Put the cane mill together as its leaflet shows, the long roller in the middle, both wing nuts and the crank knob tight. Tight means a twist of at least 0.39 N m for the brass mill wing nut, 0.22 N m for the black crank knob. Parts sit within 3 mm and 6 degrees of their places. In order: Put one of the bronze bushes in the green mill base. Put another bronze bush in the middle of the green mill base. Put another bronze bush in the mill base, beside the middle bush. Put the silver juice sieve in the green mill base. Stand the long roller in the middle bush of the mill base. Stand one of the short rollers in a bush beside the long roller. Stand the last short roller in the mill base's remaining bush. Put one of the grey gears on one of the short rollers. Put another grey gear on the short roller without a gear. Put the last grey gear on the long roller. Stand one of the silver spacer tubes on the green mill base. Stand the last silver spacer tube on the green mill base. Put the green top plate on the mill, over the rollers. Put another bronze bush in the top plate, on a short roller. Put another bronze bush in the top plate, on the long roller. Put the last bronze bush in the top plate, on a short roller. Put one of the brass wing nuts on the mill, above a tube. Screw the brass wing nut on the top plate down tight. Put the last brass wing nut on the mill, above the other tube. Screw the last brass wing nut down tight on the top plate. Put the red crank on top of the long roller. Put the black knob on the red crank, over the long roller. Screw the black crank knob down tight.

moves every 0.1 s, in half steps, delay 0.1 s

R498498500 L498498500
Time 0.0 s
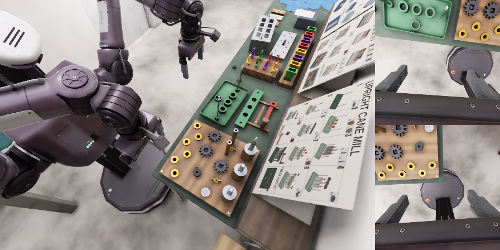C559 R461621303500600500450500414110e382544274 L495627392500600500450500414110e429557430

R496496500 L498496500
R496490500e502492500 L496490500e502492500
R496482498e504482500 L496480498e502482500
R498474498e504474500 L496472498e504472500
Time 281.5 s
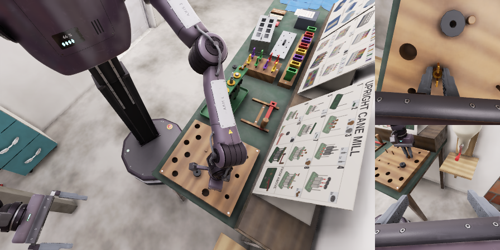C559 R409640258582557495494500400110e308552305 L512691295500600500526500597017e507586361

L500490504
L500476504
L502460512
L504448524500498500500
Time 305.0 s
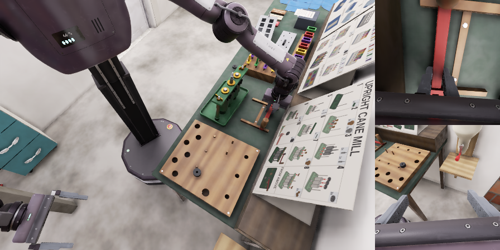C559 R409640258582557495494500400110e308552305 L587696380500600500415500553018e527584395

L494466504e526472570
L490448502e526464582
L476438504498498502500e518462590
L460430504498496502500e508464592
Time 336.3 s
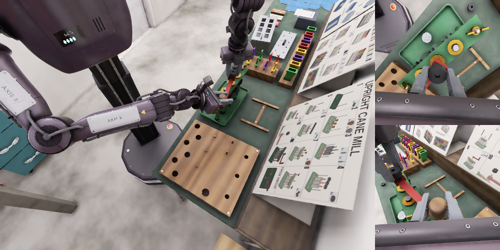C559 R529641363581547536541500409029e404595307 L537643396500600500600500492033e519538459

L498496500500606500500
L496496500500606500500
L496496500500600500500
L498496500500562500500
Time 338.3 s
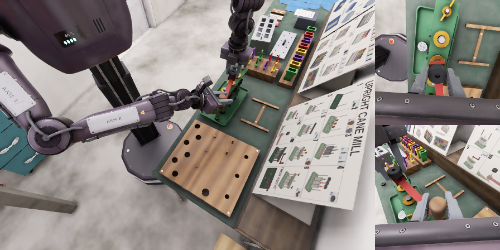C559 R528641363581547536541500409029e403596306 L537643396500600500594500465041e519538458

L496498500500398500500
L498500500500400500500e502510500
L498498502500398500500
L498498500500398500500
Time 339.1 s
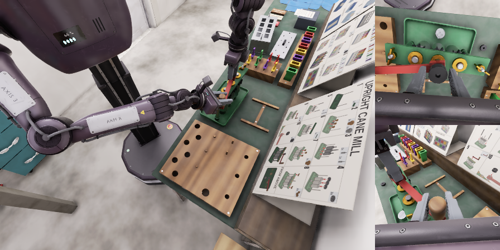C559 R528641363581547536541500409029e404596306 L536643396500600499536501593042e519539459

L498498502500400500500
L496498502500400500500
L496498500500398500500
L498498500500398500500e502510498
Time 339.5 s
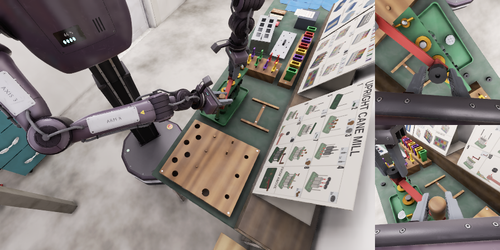C559 R528641363581547536541500409029e404596306 L537643396500600499461501592042e519539460

L498498500500398500500
L498498500500398500500
L498498502500400500500
L498498500500400500500
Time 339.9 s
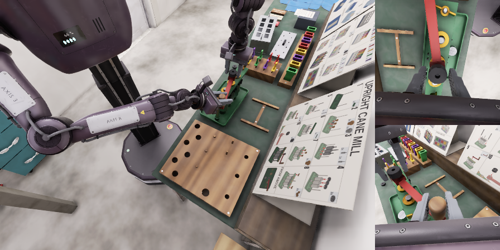C559 R528641363581547536541500409029e404596306 L537643396500600499408500539042e518540460

L496498500500398500500e502510500
L496498502500398500500
L498498500500398500500
L496500502500400502500
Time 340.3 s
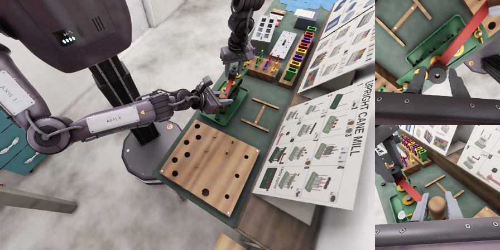C559 R528641363581547536541500409029e404595306 L537643396501600500407500463042e518541460

L498498500500398502500
L498498500500398500500e502508498
L496498500500398500500
L496498502500400500500
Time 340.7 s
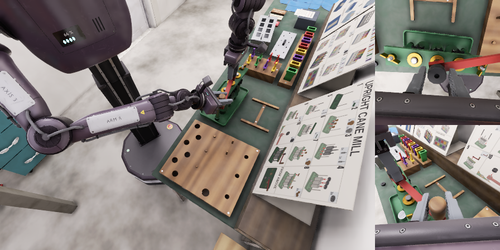C559 R528641363581547536541500409029e404596306 L537643396500600500460500408042e518542460

L498498502500406500500
L498498500500442500500
L498498500500480500500
L498498500
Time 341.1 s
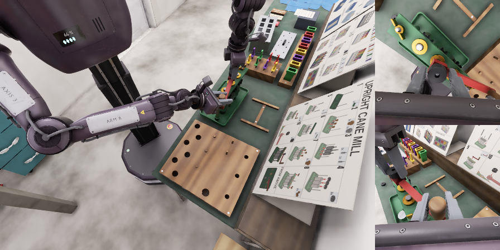C559 R528641363581547536541500409029e404596306 L537643396500600500504500400042e518542460

hold
L496498500498508498460
L496498500500546498460e500506502
R498500502 L496498502500588500460
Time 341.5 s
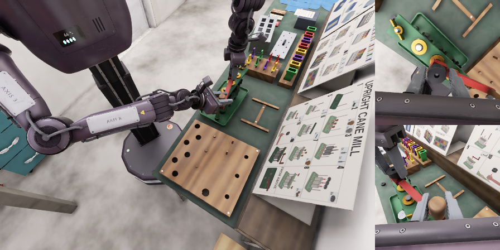C559 R528641363581547536541500409029e404596306 L537643396500600500489500401042e518542460

R498500500500502500500 L498498500500606500500
L498498500500608500466
L498498500500608498500
L498498500500610498500e502502498
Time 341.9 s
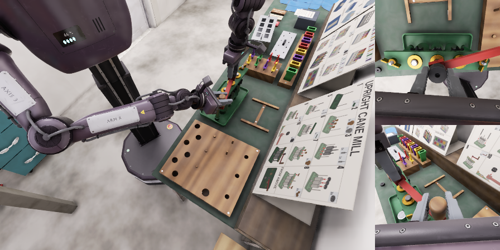C559 R528641363581547535540500408029e404596307 L537643396500600500420500440033e518541460

L498498500502608498500
L498498500502608498500
L498498500500610498500
L498498500500608498500
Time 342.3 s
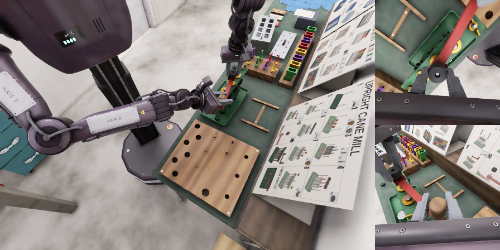C559 R528641363581547535540500408029e404596306 L537643396500600500402500519033e519541460

L498498500500608498500e500500502
L498498500500610498500
L498498500498610498500
L498498500498608498500
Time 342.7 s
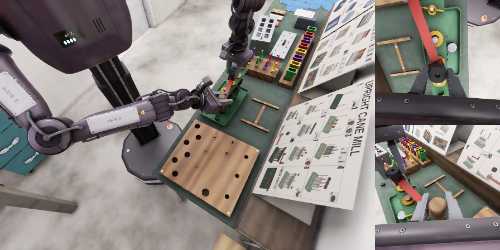C559 R528641363581547535540500408029e404596306 L537643396500600500447500585033e519540459

L498498500498608498500
L498496498498608498500e498500504
L498496498498610498500
L498496498498610498500
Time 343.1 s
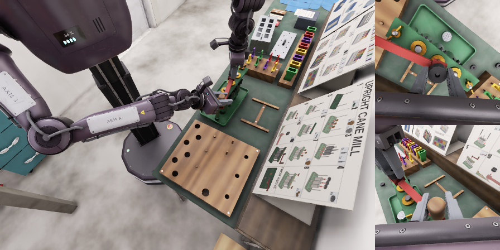C559 R528641363581547535540500408029e403596307 L537643396500600500527500596033e519540459

L496496500498608498500
L496496500498608500500
L496496500500610500500e500500502
L496496500500608500500
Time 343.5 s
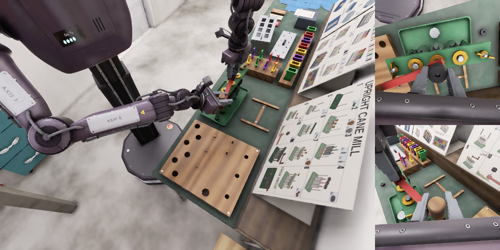C559 R528641363581547535540500408029e403596307 L537643396500600500589500545033e519539459

L496496500500608500500
L496496500500610500500
L498496500500610500500
L498496500500608500500e500502502
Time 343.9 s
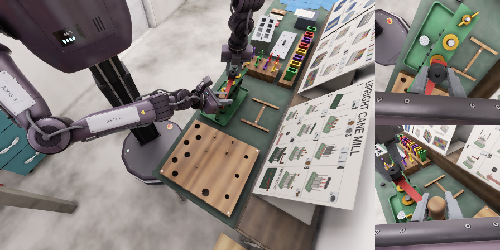C559 R528641363581547535540500408029e403596307 L537643396500600500593500464033e520537458

L498496502500608500500
L498496500500602498500
L498496500500564498500
L498496500
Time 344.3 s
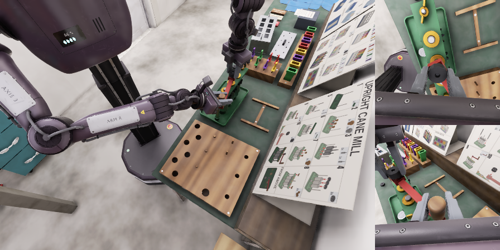C559 R528641363581547535540500408029e403596307 L537643396500600500550500413033e520537458

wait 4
L498494500
hold
hold
L498494500500458500510
L498494500498414500509
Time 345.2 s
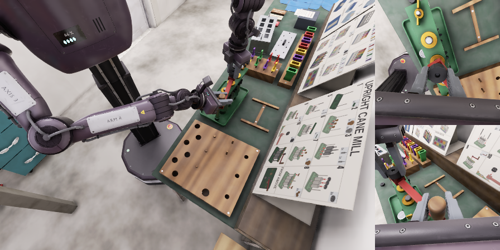C559 R528641363581547535540500408029e403596306 L537643396499600500560500420033e520537458

L496494500498400498500
L496494500500398498500e500508500
L498494500500398500500
L496496502500398500500
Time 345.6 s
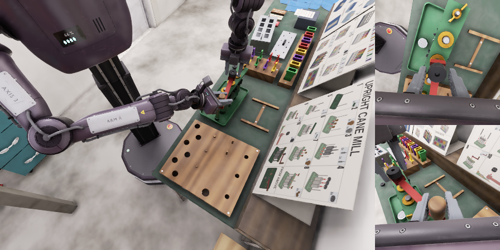C559 R528641363581547535540500408029e403596306 L537642396500600500599500484042e519538459

L498498502500398500500
L498500502500398500500e500506504
R498498502 L496500502500398500500
L496498500500400500500
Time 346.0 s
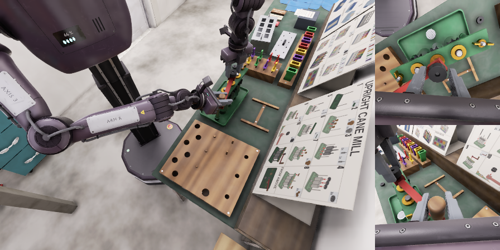C559 R528641363581547535540500408029e404596307 L537642396500600500581500558042e519539459

L496498502500400500500
L498498500500398500500e500508502
L498498500500398500500
L498498500500400500500
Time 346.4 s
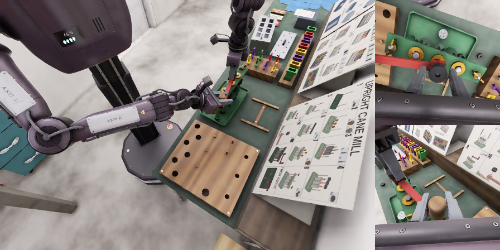C559 R528641363581547535540500408029e404596307 L537642396500600500517500598042e519540459

L496498502500400500500
L496498500500398500500
L496498500500398500500e500508502
L498498500500398500500
